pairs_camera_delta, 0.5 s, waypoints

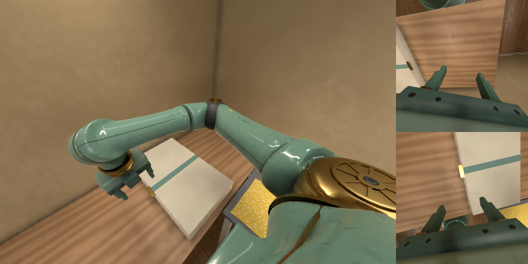R -184 161 405, 1 68 73, 69 -54 49, 80. L -430 276 214, 2 73 68, -90 32 -31, 70. Base. Head -42 36. Camera 650, 0 -81 -59

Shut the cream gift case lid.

R: position x=+1 y=+0 z=+1 | L: position x=+0 y=+0 z=+0 | base forward=+0 left=+0 turn_left=+0.0
